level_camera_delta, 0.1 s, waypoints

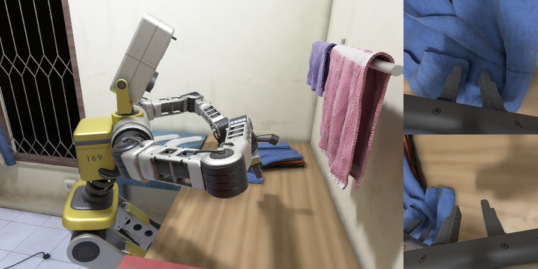R 193 450 841, 37 87 33, 10 32 -94, 33. L 136 540 1055, 25 93 28, -62 38 -69, 30. Base. Camera 563, 0 36 93, 100 -1 0

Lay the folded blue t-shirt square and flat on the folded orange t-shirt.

R500500500500500500500 L497495499499499501501 B500500500
